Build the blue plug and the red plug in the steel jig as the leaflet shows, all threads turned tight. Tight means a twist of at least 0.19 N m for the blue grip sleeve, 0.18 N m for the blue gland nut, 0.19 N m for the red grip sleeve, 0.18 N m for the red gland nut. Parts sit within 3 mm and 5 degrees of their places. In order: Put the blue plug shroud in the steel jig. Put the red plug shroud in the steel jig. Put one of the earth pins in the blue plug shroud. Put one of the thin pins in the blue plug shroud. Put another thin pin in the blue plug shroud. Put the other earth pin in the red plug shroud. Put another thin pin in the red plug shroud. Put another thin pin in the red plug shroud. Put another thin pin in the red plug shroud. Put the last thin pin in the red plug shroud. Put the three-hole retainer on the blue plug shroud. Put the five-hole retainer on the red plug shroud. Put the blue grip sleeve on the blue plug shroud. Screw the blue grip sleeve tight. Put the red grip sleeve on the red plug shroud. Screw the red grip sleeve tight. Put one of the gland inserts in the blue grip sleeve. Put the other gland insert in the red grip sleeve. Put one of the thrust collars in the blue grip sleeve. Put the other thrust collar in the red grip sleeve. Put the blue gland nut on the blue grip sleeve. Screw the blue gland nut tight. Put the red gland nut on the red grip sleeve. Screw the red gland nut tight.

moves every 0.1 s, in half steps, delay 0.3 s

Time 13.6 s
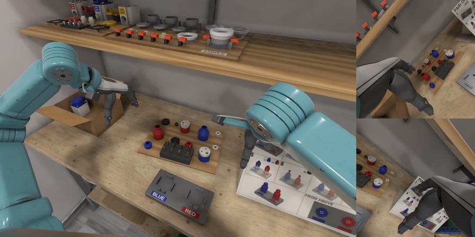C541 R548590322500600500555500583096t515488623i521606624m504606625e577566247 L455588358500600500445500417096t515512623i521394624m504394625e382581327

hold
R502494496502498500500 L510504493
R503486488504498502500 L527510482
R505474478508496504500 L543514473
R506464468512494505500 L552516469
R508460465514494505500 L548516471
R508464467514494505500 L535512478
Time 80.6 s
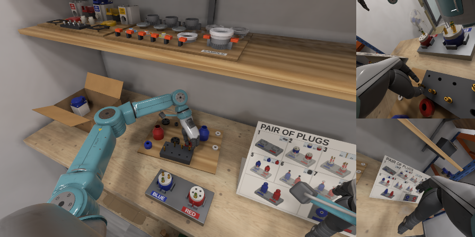C541 R567583279501599514580490560096t515488623i521606624m504606625e574584208 L513650376500600500438500579004t515468625i516440626m507457574e439605365

Lt500498499i500504499
Lt501494498i501507497m500500499
Lt501490496i501510496m500500497
Lt501486495i501508496
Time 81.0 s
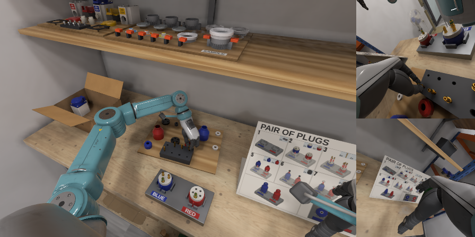C541 R567583279501599514580490560096t515488623i521606624m504606625e574584208 L513651376500600500438500579000t515464625i517445627m507457574e439605365

Li501507497m500500497
Lt501490497i501505497m500500497
Lt501493498i500502498m500500497
Lt501494499i500501499m500500497
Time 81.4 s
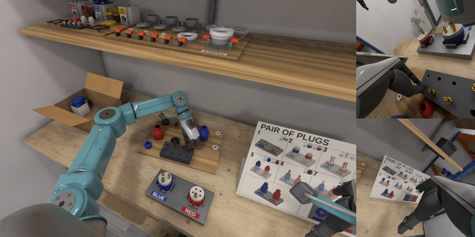C541 R567583279501599514580490560096t515488623i521606624m504606625e574584208 L513651376500600500438500579000t515466625i517448626m507457571e439605365

L498492501t501493498i500501499
L498478501i500502499m500499499
L500460500t502492498
L500444500i500502499
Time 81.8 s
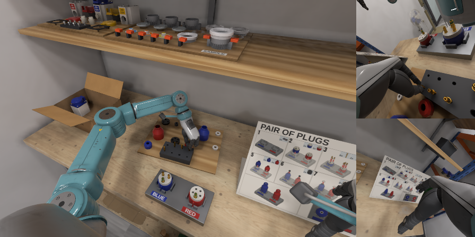C541 R567583279501599514580490560096t515488623i521606624m504606625e574584208 L513651376500600500438500579000t515466625i516448626m507457567e439605365

L504436480e502474499
L511438445e489470496
L513448415
L516462398
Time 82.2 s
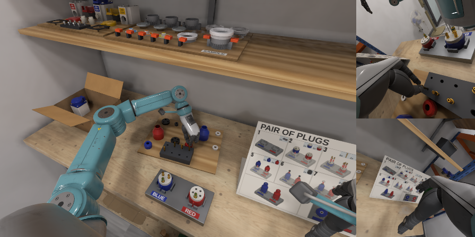C541 R567583279501599514580490560096t515488623i521606624m504606625e574584208 L513642376500600500438500578000t515466625i516448626m507456567e439602364

L517476391t501491497i501502498
L519480390498500501500t501490497i501503498m500500499
L518482388t501490497i501506497m500500498
L518486388i501509497m500500497e515484499
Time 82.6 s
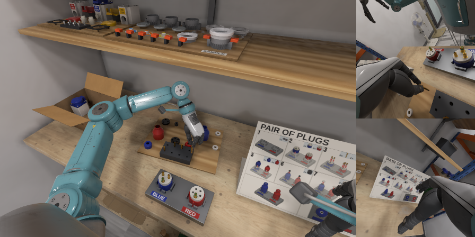C541 R567583279501599514580490560096t515488623i521606624m504606625e574584207 L516632358500600501438500578000t516466625i516448626m507456567e436598364

L515492396t500491497i501511496m500499498e519480497
L515498410m500499498
L512504434i502511496
L505514462t501492498i502509497
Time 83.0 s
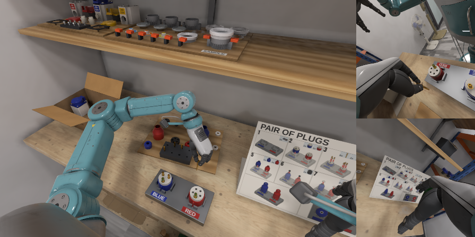C541 R567583279501599514580490560096t515488623i521606624m504606625e574584208 L519629334500600500438499578000t516463624i516445626m507456564e439595364

L501516484t501495499i501506498
L500510496t500496499i500505498m500501502
hold
Lm500501503
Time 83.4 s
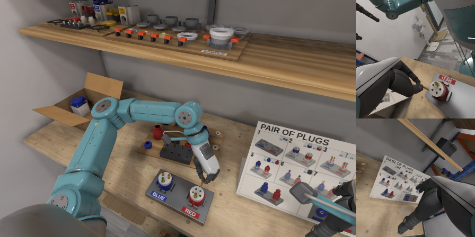C541 R567583279501599514580490560096t515488623i521606624m504606625e574584208 L521630322500600500438500578000t515464624i517445626m507455563e442595363

hold
hold
hold
hold
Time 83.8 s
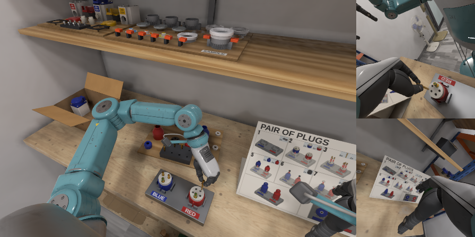C541 R567583279501599514580490560096t515488623i521606624m504606625e574584208 L521631322500600500438500578000t515464624i516445626m507456566e442595364

L496506502502500495500
L491512504502500490500
L493514504
L496514502
L502512499
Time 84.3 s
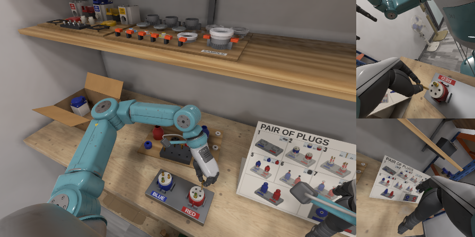C541 R567583279501599514580490560096t515488623i521606624m504606625e574584208 L520632322503600500438502578000t515464624i516445626m507456566e439596364

L502510499
hold
hold
hold
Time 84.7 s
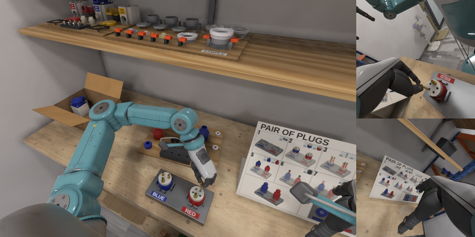C541 R567583279501599514580490560096t515488623i521606624m504606625e574584208 L520635322504600500438502578000t515464624i516445626m507456566e438597364

L500508500
L500516500
L498526501
L500532500
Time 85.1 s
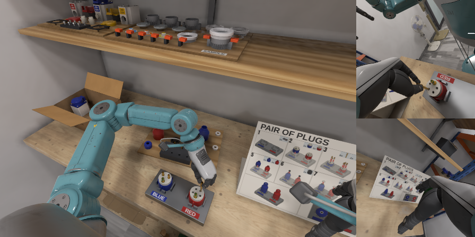C541 R567583279501599514580490560096t515488623i521606624m504606625e574584208 L520635322504600500438502578000t515464624i516445626m507456566e438598364

L500532500
L500528500
L500522500
L500514500
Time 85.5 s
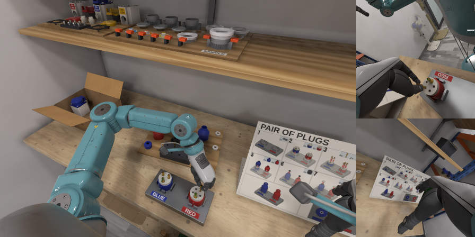C541 R567583279501599514580490560096t515488623i521606624m504606625e574584208 L520641322504600500438502579000t515464624i516445626m507456566e438600364

L500508500e496494500
Le496492500
hold
Li501505499
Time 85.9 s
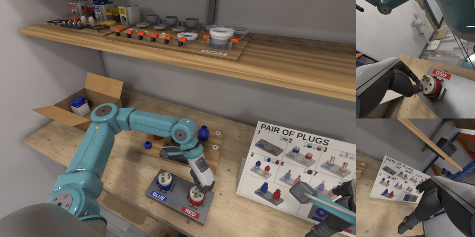C541 R567583279501599514580490560096t515488623i521606624m504606625e574584208 L520645322504600500438502578000t515464624i516445625m507456566e438601364

Lt501494498i501506498
Lt500497499i500503499
Lt500501500i500500499
Li500499500
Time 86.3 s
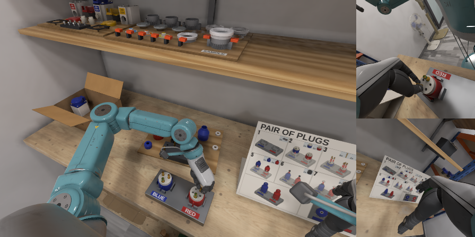C541 R567583279501599514580490560096t515488623i521606624m504606625e574584208 L520645322504600500438502578000t515464624i516445626m507456566e437600364

Lt500502500i500498500
L500500500t500502500i500498500
L500498500t500503500i499497500
L500486500t500504500i499494500m500500502
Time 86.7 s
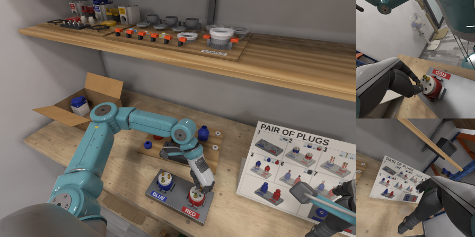C541 R567583279501599514580490560096t515488623i521606624m504606625e574584208 L520645322504600500438502578001t515466624i516444626m507456566e438600364

L500468500t500502500m500502504
L488460517500502500500t500503500i499495500m500502504
L470464544501504502500m500501504
L453476571501506502500i500498500
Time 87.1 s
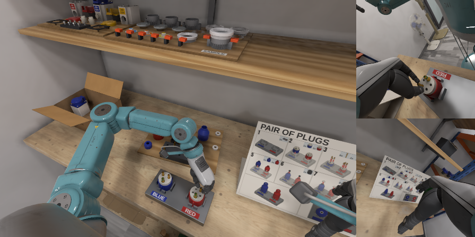C541 R567583279501599514580490560096t515488623i521606624m504606625e574584208 L520642322504600500438502578006t515469624i515439625m507457569e438599364

L443488582499508503500
L439498589499510503500m499499502
L439504589499512503500
L440508590501512502500e461504493
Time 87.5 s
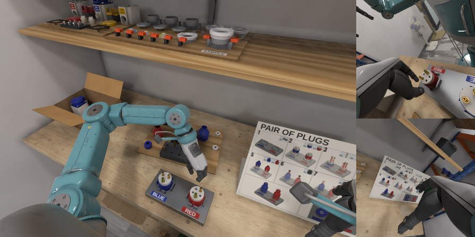C541 R567583279501599515580490560096t515488623i521606624m504606625e574584208 L511636335504600500441502581009t515471624i515436625m507458572e429601364

L440510590502512504500
L439512589502510504500
L439516589500510504500
L445518581500510504500
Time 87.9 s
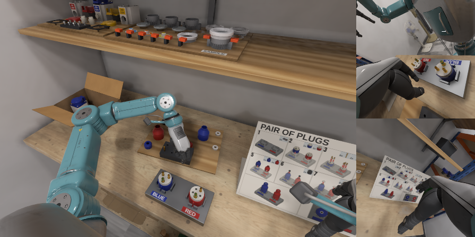C541 R567583279501599515580490560096t515488623i521606624m504606625e574584208 L499637354502600500448501586010t515471624i515435625m506457574e421602362

L453522568502508504500
L467524550
L480522532501502502500
L490516516
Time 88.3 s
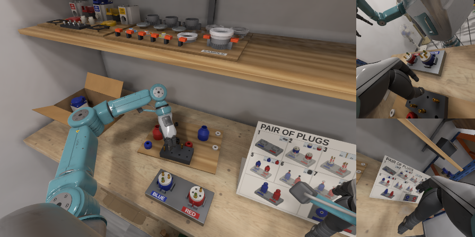C541 R567583279501599514580490560096t515488623i521606624m504606625e574584208 L487641371501600499454501589010t515471624i515435625m506457574e419604362

hold
hold
hold
hold
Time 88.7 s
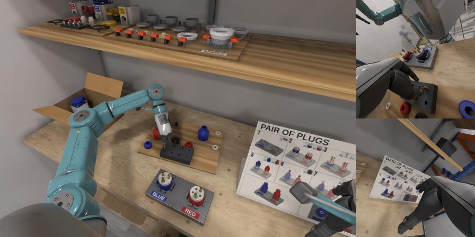C541 R567583279501599514580490560096t515488623i521606624m504606625e574584208 L484644376500600500455500589010t515471624i515435625m506457574e419605362

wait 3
L500508500
L500518500
L500526500
L500528500t500498500i500503500
L500522500t500495500i500505500
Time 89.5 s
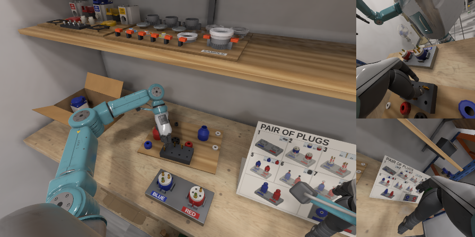C541 R567583279501599514580490560096t515488623i521606624m504606625e574584208 L485645376500600500455500589010t515471624i515435625m506457574e418605362

L500514500i500505500
L500508500t500496500i500506500
Lt500496500i501505500
Lt500496500i501506500
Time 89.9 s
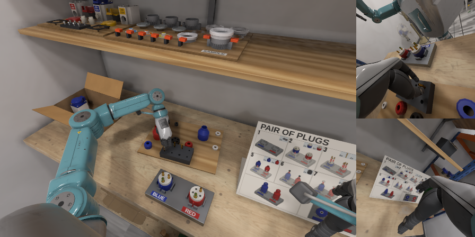C541 R567583279501599514580490560096t515488623i521606624m504606625e574584208 L484650376500600500455500589005t515468624i515439626m506457574e418606362

Lt500496500i501506500
Lt500499500i500503499
Lt501495498i501506497m500500499
Lt501490496i502510495m500500497
